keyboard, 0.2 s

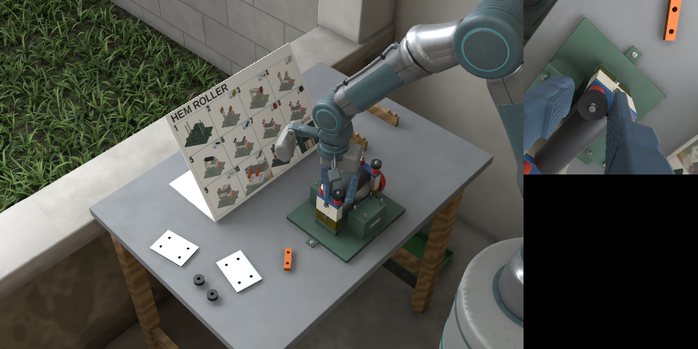R 127 1038 951, 1 100 1, -94 0 34, 35. Base. Camera 1189, -2 72 70, 100 3 0

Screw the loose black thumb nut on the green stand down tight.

> s7 q25
